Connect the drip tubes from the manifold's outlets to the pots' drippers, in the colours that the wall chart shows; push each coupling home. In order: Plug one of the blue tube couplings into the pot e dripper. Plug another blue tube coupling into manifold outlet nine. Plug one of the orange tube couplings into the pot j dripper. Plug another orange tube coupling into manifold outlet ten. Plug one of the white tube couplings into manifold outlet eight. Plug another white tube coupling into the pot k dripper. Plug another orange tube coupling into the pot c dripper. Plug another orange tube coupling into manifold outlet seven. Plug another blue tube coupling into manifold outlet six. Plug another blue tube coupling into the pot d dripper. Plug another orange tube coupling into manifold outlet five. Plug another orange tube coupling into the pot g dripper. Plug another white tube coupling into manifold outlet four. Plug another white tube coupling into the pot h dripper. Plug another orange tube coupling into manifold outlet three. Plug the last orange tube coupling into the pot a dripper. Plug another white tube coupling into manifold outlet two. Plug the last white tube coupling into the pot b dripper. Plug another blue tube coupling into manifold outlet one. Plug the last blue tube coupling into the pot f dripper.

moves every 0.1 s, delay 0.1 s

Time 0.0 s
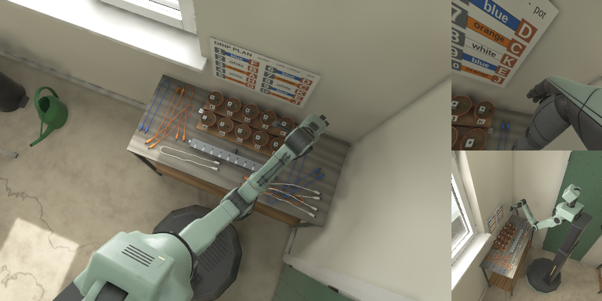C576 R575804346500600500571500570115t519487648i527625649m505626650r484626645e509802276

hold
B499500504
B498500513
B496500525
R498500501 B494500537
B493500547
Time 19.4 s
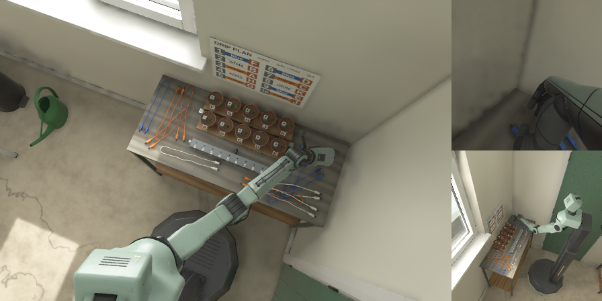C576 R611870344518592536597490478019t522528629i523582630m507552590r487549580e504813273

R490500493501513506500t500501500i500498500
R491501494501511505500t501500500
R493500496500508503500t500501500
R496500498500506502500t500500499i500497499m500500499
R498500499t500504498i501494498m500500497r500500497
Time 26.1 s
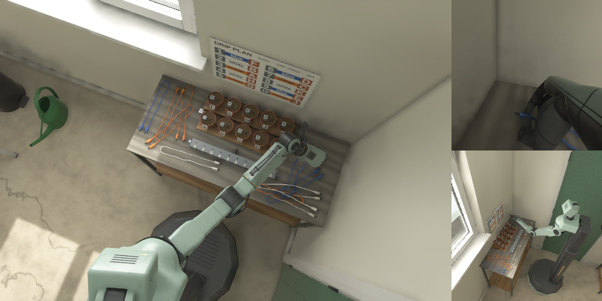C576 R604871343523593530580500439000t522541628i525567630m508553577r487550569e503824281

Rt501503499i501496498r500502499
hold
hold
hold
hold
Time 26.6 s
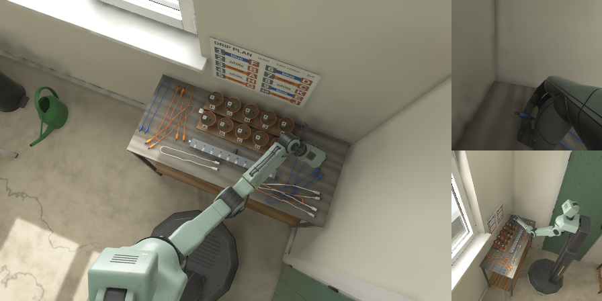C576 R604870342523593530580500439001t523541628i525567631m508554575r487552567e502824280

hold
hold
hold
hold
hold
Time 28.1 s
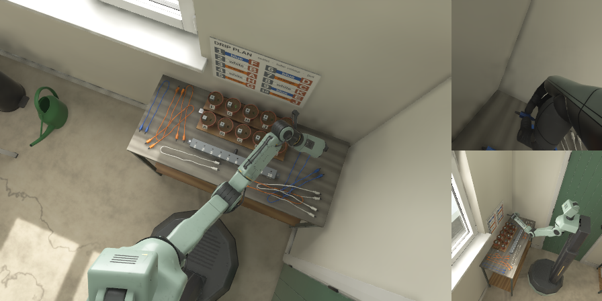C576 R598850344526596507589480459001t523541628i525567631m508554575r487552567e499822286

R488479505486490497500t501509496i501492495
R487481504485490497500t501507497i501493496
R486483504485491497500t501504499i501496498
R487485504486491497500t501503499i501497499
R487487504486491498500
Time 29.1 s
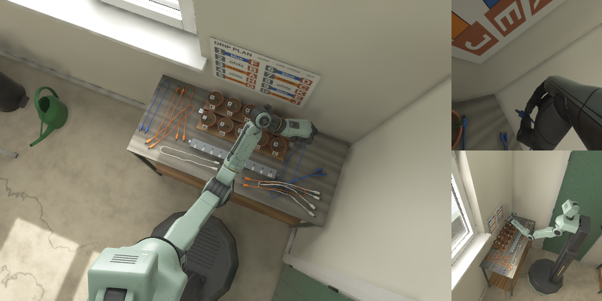C576 R583832347541585467591460510001t523541628i525567631m508554575r487552567e489825290

R485497502485491498500t500505498i500495497
R485498502486491497500t500506497i501494497
R484501502486491498500t500507497
R484502502485492498500t501508496i502493496
R484504502485492498500t501509496i502492495
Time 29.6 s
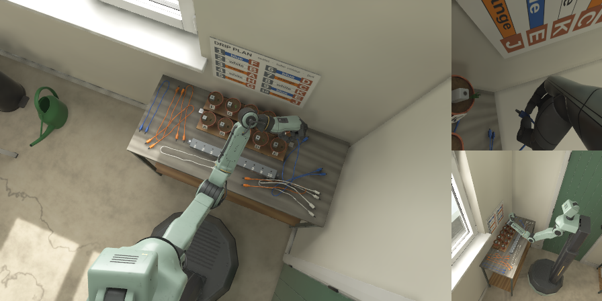C576 R575830347552572453585463537001t523541628i525567631m508554575r487552567e482829288

R484507501485491498500i501492495
R484508501485491498500t501510496i501490495
R484510500485491498500
R484513501486491498500
R484516501486492498500
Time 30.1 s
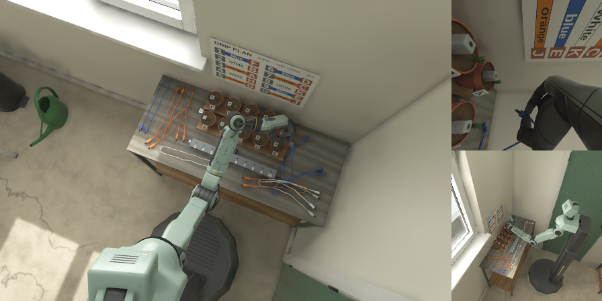C576 R567833348563555445575474560000t523541628i525567631m508554575r487552567e476834284

R485517500486492498500t500509496i501492496
R486517500488492499500t500506497i500495497
R488516499490493499500t500505498i500496498
R491513499492495499500
R494509500494497499500
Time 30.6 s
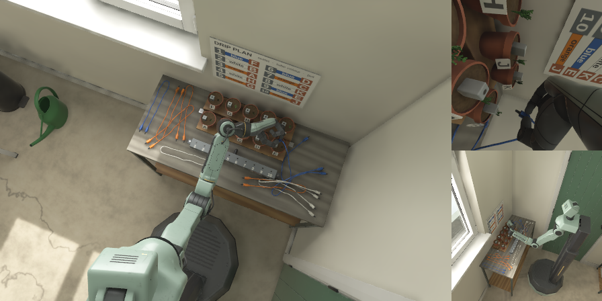C576 R559842348573539444564488576000t523541629i525567631m508554575r487552567e469840277

R497505500
hold
hold
hold
hold
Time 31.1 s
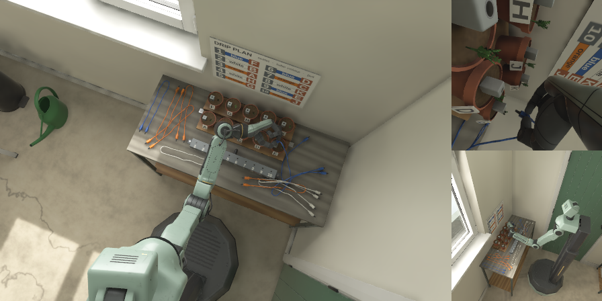C576 R558844348575535444562491578000t523541629i524567631m508554575r487552567e468841276

hold
hold
hold
R502491498501499503500
R504481497503499506500
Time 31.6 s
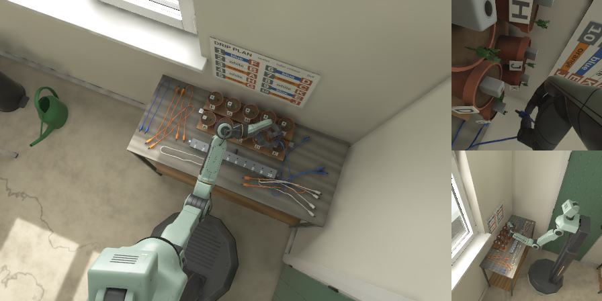C576 R558844348575535444562491578000t523541629i524567631m508554575r487552567e468840276

R507472495506498509500i501495497
R509467494508498512500t501506497i501494497
R511467492508497514500t501507497i502493496
R513471491508497515500t501508496i502492496
R515479489509497516500t501509496i502491495
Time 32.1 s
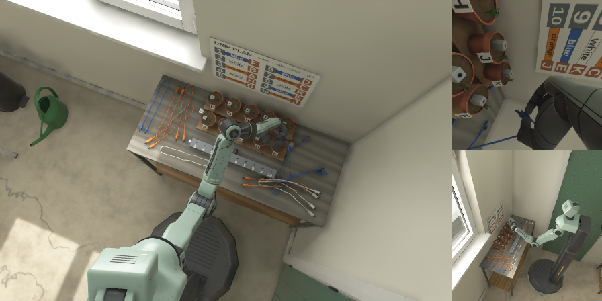C576 R561830345569555452560494580000t523541629i525567631m508554575r487552567e474838279

R516487489509497516500t501510495
R516497488508496515500
R516506488508496515500
R515515488509496516500
R514522488508496516500
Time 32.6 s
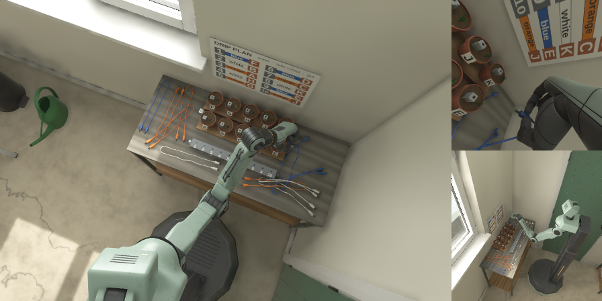C576 R569827340552579467555499583000t523541629i526567631m508554575r487552567e487834278

R513529489508495516500
R511534491508495516500
R510539491508496516500
R509542491508496516500
R508544492509495516500
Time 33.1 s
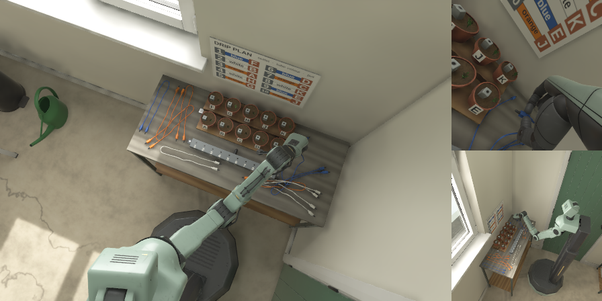C576 R575844335527595484548502588000t523541628i526567631m508554575r487552567e495835268

R507545492509495516500
R506544493508496515500
R505542494507496513500
R504537495506497510500
R503530496504498507500
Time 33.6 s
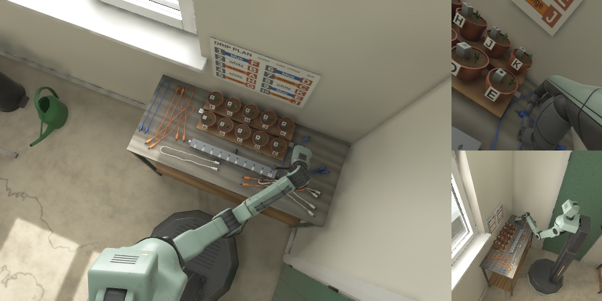C576 R577868332499600499539501592000t523541628i526567631m508554575r487552567e500835260

R501522498502499503500
R500516500
R499512500
R500507500t501506498i501494497
R500503500t500502499i500498499
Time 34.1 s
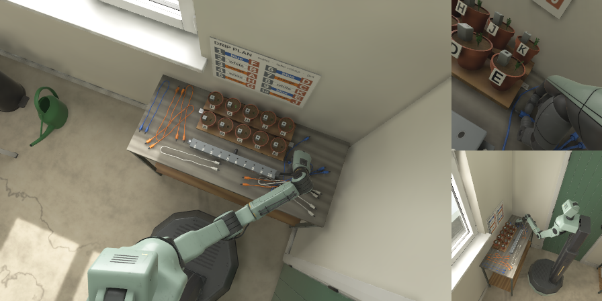C576 R578880331492600503537500593000t523541628i526567631m508554575r487552567e501836258

Rt500499500i500501500
hold
Rt500499500i500501500
Rt500499500i500501500
Rt500496500i499503500
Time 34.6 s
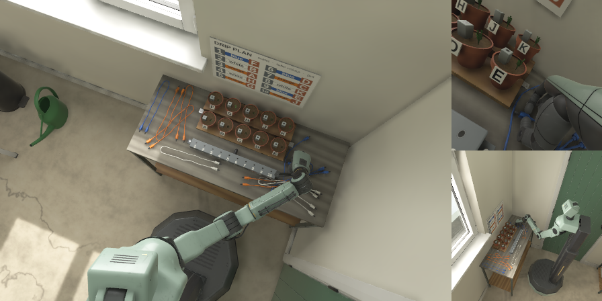C576 R578880331492600503537500593002t523540628i526568631m508554575r487552567e501836258

Rt500493500i499509499m500499504r500498503
Rt500492501i498511499m500499507r500497507
Rt500495500i499508499m500501508r500497508
Rt500499500i499503500m500500507r500498508
Rt499502500m500500507
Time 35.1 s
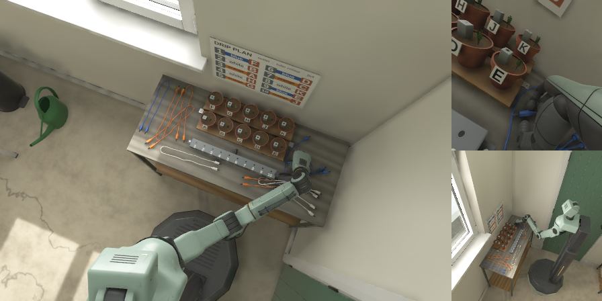C576 R578880331492600503537500593015t523532629i524579630m508553582r487549574e501836258

Rm500499505r500500503
R500495500r500500502
R500489499m500500501
R503482498m500500501
R506479498
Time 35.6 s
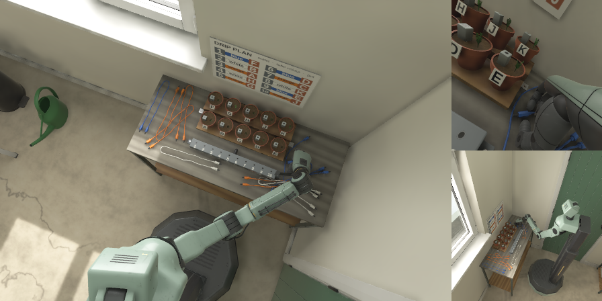C576 R578878331492600503537500593013t522534629i523579631m508553589r487548580e501836258

R508482497
R508487497
R505493498
hold
hold
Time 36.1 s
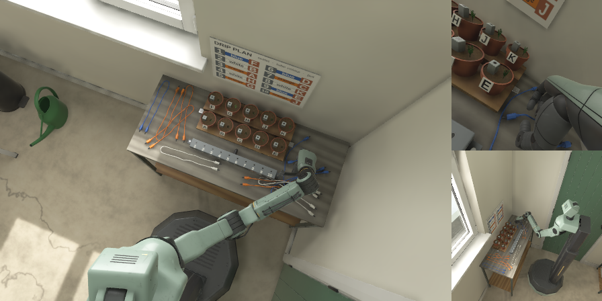C576 R581870329492600503537500593013t522534629i523579631m508553589r487548580e505833259

hold
hold
hold
R499500501
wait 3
R501500501500497501500
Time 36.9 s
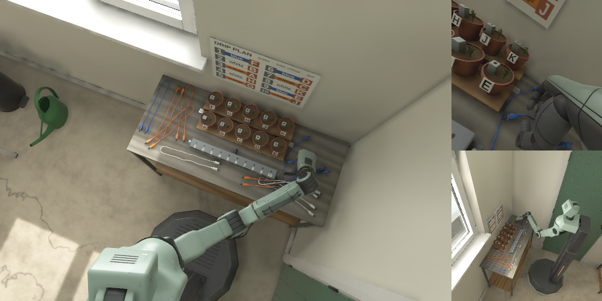C576 R581870330492600503537500593013t522534629i523579631m508553589r487548580e505833259

R502499502500493501500
R504499502500490501500
R505499503500487501500
R504498504500485501500
R504498504500484501500
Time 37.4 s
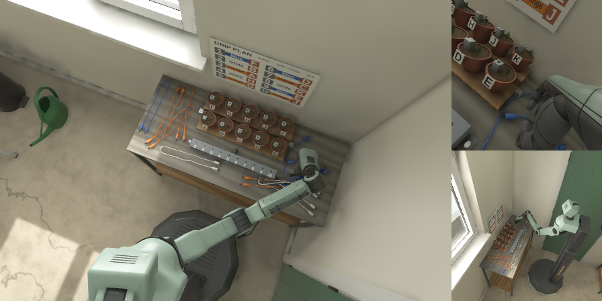C576 R583870331490600501520501598013t522534629i523579631m508553589r487548580e511828261

R503498504500484501500
R502498503501484501500
R500499503501484501500
R498500504500484501500
R496501504500486501500
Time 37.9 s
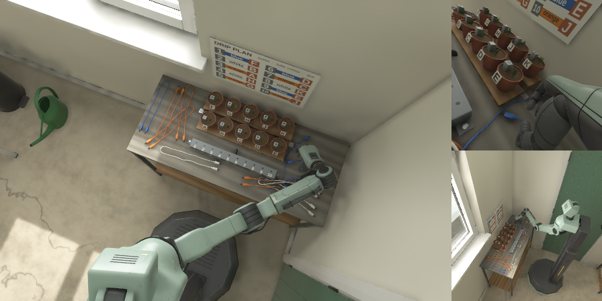C576 R583869333489599498488500599013t522534629i523579631m508553589r487548580e521817265

R496501503500488500500
R495501502500491500500
R496501502500494500500
R498501502500497500500
R499500501
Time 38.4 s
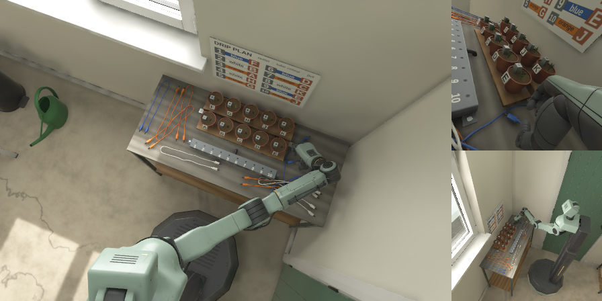C576 R581870334489599496470500596013t522534629i523579631m508553589r487548580e526810269

hold
hold
R496505498500502500500
R493511496500505500500
R491517495500507501500
R492518496500507501500
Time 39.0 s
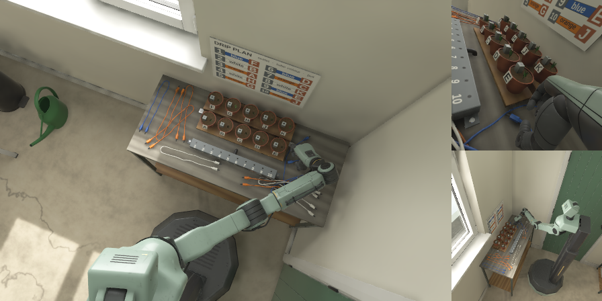C576 R579873333488599497475500597013t522534629i523579631m508553589r487548580e521816267

R495518497500504500500
R498516499
R500512500
R500508500
R500504500
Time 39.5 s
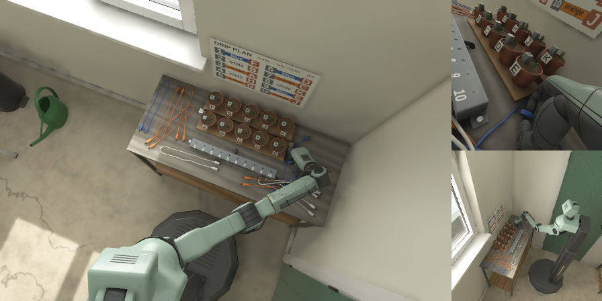C576 R577881332488599497480500598013t522534629i523579631m508553589r487548580e519819266

hold
hold
Rt500501500i500498500
Rt500504500i500495500
hold
Ri500496501
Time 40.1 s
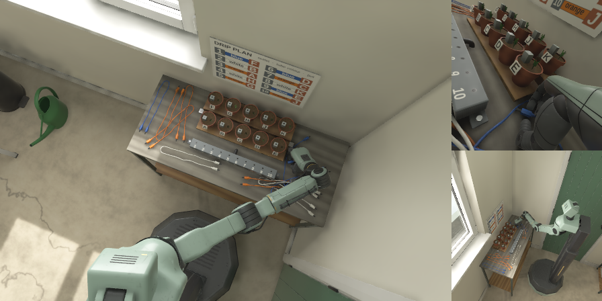C576 R578882332488599498480500598009t522536628i524576630m508553589r487548580e519819266

Ri500496501
Rt500502501i500496501
Ri501495500
Rt500502500i501495500
Rt500503500i501495500
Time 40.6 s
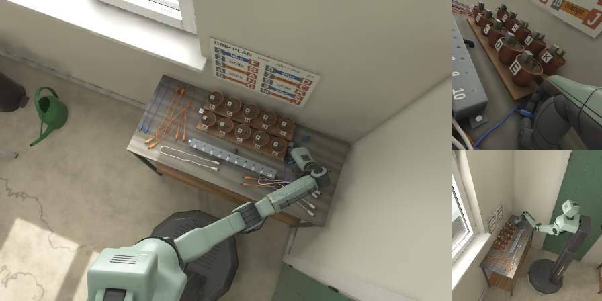C576 R578882332488599498480500598002t522540628i525570630m508553589r487548580e519819266

Rt500500499i500499500
Rt500504498i500496498m500500498r500501498
Rt501508497i501492496m500500496r500500496
R500502499t501510497i501491496
R500496499t501509497m500500496r500500496
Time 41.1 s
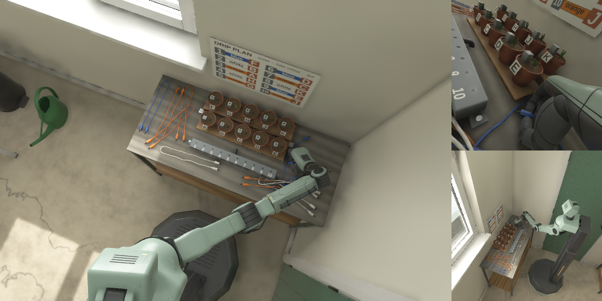C576 R578882332488599498480500598000t522541628i525568630m508553587r487549577e519819266

R499490500m500500496r500500497
R499482500t501505498i501494498m500500496r500500497
R500476500t501503499i501497499m500500496r500501497
R500477500m500500496r500501497
R500483500r500501497
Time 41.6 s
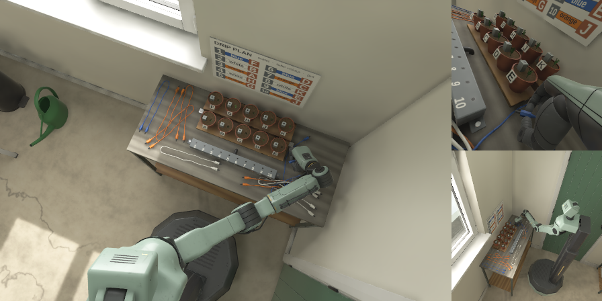C576 R577873332488599497480500598001t522541628i525568631m508553581r487549572e519819265

R500492500i500496498m500500497r500501497
Rm500501497
Rr500501498
R500499500r500501499
R500498500
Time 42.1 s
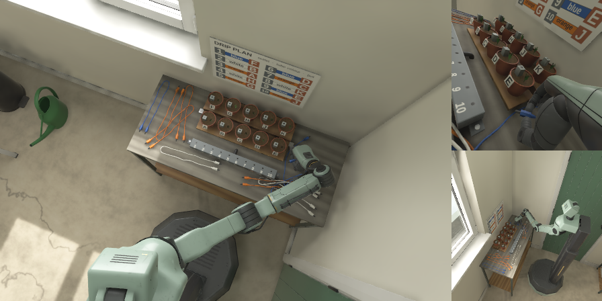C576 R577870332488599497480500598001t522541628i524568631m508554576r487551568e519819266

R502491501502500497500
R505483502504500494500
R506475503505499491500
R506470505506498489500
R504468506507498487500
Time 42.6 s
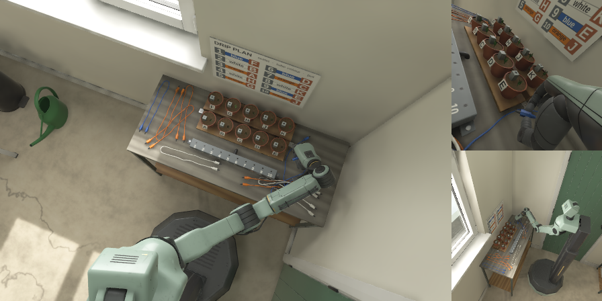C576 R580861334499600504479496598001t522541628i524568631m508554576r487551568e518821264

R502468507508497486500t500505498i501495497
R499472507508497485500t500506498i501494497
R498475508507498485500t500507497
R495479508507498485500t501508497i501493497
R493482509508497485500t501506497
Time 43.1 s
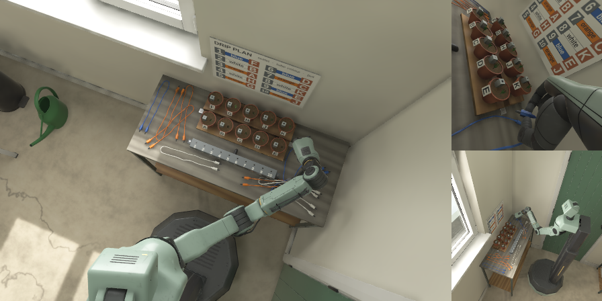C576 R581844339529594520472489595001t522541628i525568630m508554576r487551568e510828262

R491485508508497484500t501507497i501493496
R489487508508497484500t501504498i501495497r500501499
R487490508507498485500t501505498
R486492508507498485500t501504498i501496498
R485495507507498484500t500504499
